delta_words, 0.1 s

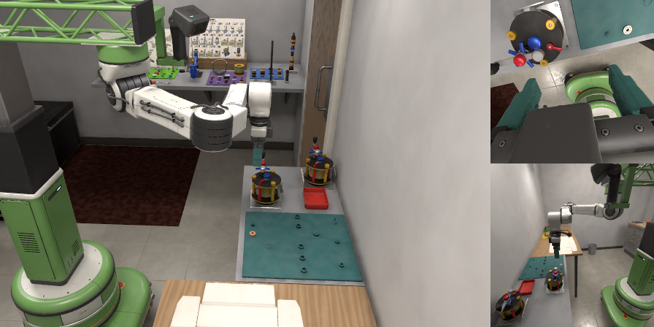R 52 660 1163, -1 100 -1, -9 -1 -100, 94. Base. Camera 897, 1 51 86, 100 -1 0

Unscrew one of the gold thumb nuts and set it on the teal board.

R right 7 down 5 away 28 tipaway 0 B500500500
